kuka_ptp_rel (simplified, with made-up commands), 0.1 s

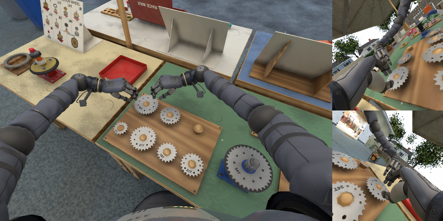R joints 53 20 -58 54 125 -65 -92, 585 -3 79, 0 56 -83, -7 82 56, 20, tips 15 29 124, 24 64 125, 6 64 125, -10 40 65, -21 39 59. L joints 52 32 -59 55 134 -71 -98, 582 117 79, 1 -57 -82, 4 82 -57, 20, tips 16 -29 124, 24 -64 126, 6 -64 125, -10 -41 66, -21 -39 60. Torso joints 750. Base. Head -5 55. Camera 122 -6 621, 57 -5 -82, -8 -100 0

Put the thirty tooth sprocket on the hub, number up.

R: PTP_REL {A1 -0.32, A2 -0.71, A3 0.25, A4 -1.67, A5 -0.05, A6 -0.50, A7 -1.26}
R: GRIP(19.9)
L: PTP_REL {A1 -0.32, A2 -0.86, A3 0.14, A4 -1.60, A5 -0.19, A6 -0.39, A7 -1.05}
L: GRIP(20.3)
